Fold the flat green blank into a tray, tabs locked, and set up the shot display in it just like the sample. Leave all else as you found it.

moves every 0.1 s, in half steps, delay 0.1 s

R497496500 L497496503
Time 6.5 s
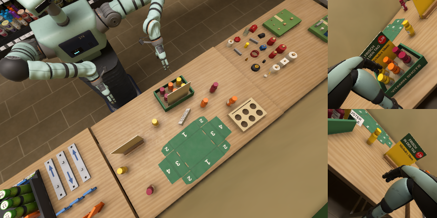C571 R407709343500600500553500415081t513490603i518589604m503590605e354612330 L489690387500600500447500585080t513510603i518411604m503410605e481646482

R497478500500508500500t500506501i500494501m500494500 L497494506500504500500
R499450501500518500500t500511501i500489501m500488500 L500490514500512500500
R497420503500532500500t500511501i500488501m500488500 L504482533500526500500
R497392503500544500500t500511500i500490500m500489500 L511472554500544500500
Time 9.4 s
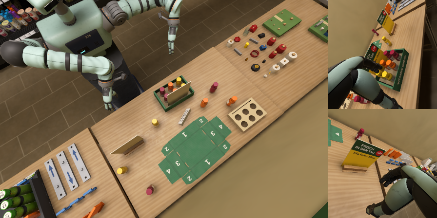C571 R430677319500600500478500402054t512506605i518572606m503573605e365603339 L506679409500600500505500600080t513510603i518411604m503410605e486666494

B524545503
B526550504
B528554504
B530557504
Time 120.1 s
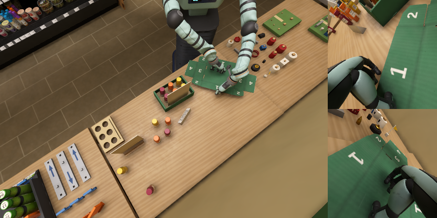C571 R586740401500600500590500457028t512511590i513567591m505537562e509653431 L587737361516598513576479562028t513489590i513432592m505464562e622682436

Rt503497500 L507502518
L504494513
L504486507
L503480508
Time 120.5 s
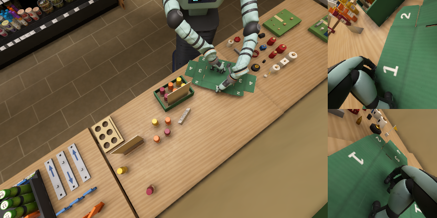C571 R586740401500600500590500457028t512511590i513567591m505537562e509653431 L589738365516598513576480562029t513489590i513432592m505464562e628686439

L503474511
L510470516500506500500i500502499
L516468518501514501500
L521470521499520504500
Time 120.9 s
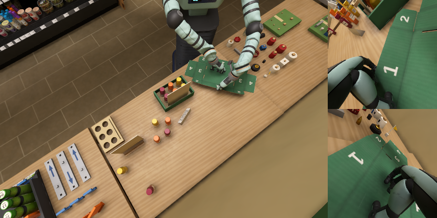C571 R586740401500600500590500457028t513511590i513567591m505537562e509653431 L590733367516598512577479560029t513489590i513430592m505464562e633686440

Rt503497501 L527474524494520508500i501505499
Ri499500503 L532480530494520511500i501507499
L532488533493520513500
R496524504 L532496533493518516500i501508499
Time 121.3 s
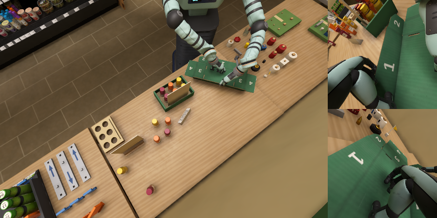C571 R586740401500600500590500457028t513511590i513567591m505537562e509653431 L595728372513599507586485549030t513489590i512428592m505464562e641687443

R496522504 L532504533494516514500i501508498
Rt504497500i499501502 L531514534494510514500
R496520504 L528520534496504513500i501507498
L521520527
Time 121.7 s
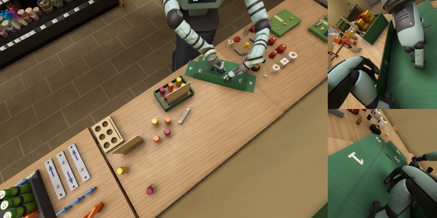C571 R586740401500600500590499457028t513511591i513567591m505537562e508653431 L601729379503600501592497540029t513489590i513432591m505464562e651692451

L513518521500500503500i501506500
Ri499502502 L506512514
Li501505500
L496492496503502497500
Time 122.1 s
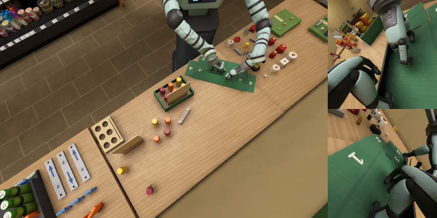C571 R586740401500600500590500457028t513511590i513567591m505537562e508653431 L604731383499600499592501540028t513489590i513432591m505464562e655695456

L487474484503502494500i501506500
L477460472504498490500
L475454466506496489500i500502500
Ri499503502 L496458482500502497500i500499501
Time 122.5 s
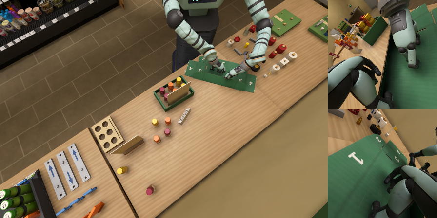C571 R586740401500600500590500457028t513511590i513567591m505537562e508653431 L601726380503600502591497540026t513489590i514437591m505464562e652691451

Rt505497500 L520466500494510511500i499496501
L520480506494510511500i499495500
hold
R496518504 Li500498500
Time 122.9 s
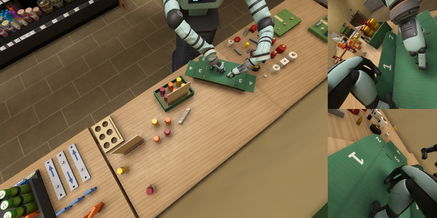C571 R586740401500600500590500457028t513511590i513567591m505537562e508653431 L603719378500600500593500536027t513489590i513434592m505464562e653688450

hold
hold
hold
Ri499503502
L499500499
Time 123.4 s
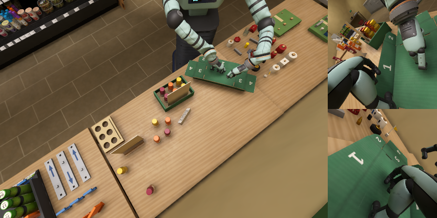C571 R586740401500600500590500457028t513511590i513567591m505537562e508653431 L603719378500600500593500536028t513489590i513432591m505464562e653688450

hold
Ri499504502
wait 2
R496520504 L484500470503496494500
L472502438504492490500
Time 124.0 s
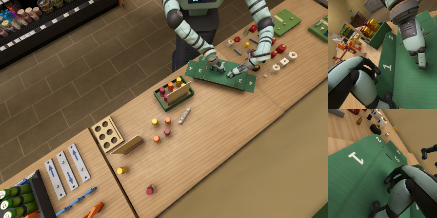C571 R586740401500600500590500457028t513511590i513567591m505537562e508653431 L603720378500600500593500536028t513489590i513432591m505464562e653688450

L472520438506494489500
Ri499504503 L480538458504498490500
L493536487
L504524513
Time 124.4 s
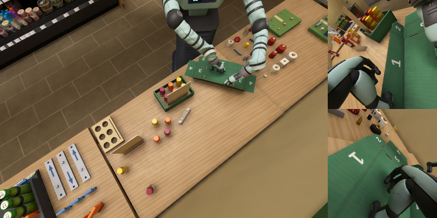C571 R585740401500600500590500457028t513511590i513568591m505537562e508653431 L598725366507600504592492539028t513489590i513432591m505464562e639683440

Rt505496500 L511510531497500503500
L514500542497500506500
L517502548496500507500
L517508548497500508500
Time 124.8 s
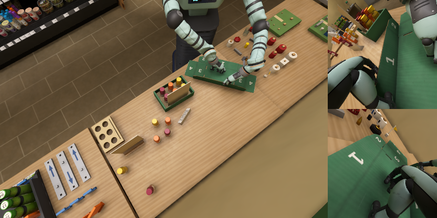C571 R586740401501600500590499457028t513511590i513567591m505537562e508653431 L600727372505600502592494539029t513489590i513432591m505464562e645688445

L514514545499500507500
L513520538500500506500i500502500
Rt506496500i498504502 L510522530
L506518523
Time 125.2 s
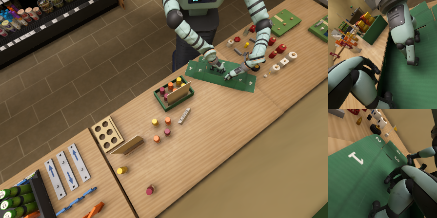C571 R586740401501600500590499457028t513511590i513567591m505537562e508653431 L603730381500600500592500540029t513489590i513430592m505464562e654694454

L504514516500502500500i501504499
L501514513i501506499
Ri498505502 Li501508500
Li501509500
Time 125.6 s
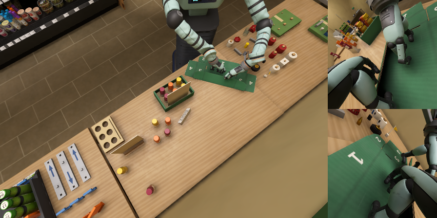C571 R586740401500600500590500457029t513511590i513568591m505537562e508653431 L604732384499600499591502540031t513489590i512427591m505464562e656696457

Li501510500
Rt505496500 Li501511500
L501512507i502512500
Ri498505503 L501514510i502512500
L503518514i502513500
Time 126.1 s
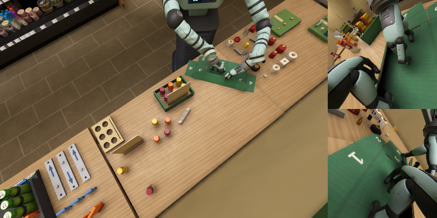C571 R585740401500600500590500457028t513511590i513568591m505537562e508653431 L604732384498600499591502541030t513489590i512428591m505464562e656696457

Li502513500
Rt503496501 L503512508
L500502500i502513500
L499490493
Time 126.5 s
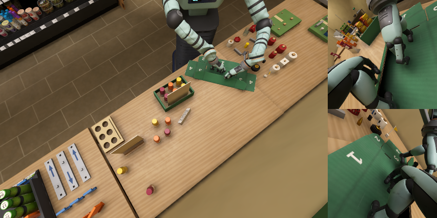C571 R586740401501600500590499457029t514511591i513568591m505537562e508653431 L604733385498600499591502541029t513489590i513430591m505464562e656696458

Rt502496500 L497478483501502496500i502512499
L494468475501500496500
L489462463503500494500i501503499
Rt501496500i498505502 L487458462503502494500i500499500
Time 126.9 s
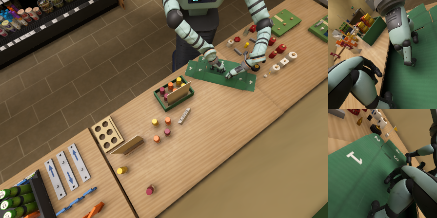C571 R586740401500600500590500457029t514511591i513568592m505537562e508653431 L603728382500600500592500540024t513489590i514441591m505464562e654693454

R496522501 L496458484501502499500i499496500
L504462507496500504500i499492501
L506478511i499492500
Rt500497500 L504494504500500503500
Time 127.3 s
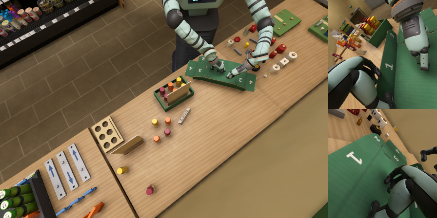C571 R586740401500600500590500457029t514511591i513567592m505537562e508653431 L602720378501600500592499539025t513489590i514438591m505464562e653688450

hold
hold
hold
Ri498506501
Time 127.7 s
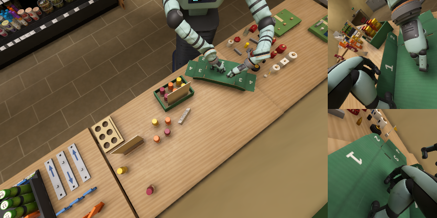C571 R586740401500600500590500457029t514510591i513567592m505537562e508653431 L602719379499600500592501539028t513489590i513433591m505464562e654688450

Rt500497500
L499500496
hold
Rt499497500
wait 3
Le514480497
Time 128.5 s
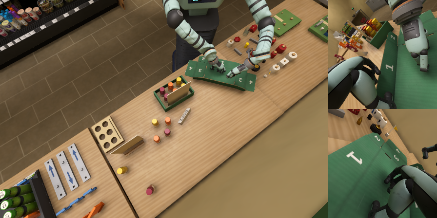C571 R586740401500600500590500457029t513511591i513568591m505537562e509653431 L602719378499600500592501539028t513489590i513433591m505464562e653688450

Le525460494
Ri499505502 Le523454494
Rt499497500 Le517460494
hold
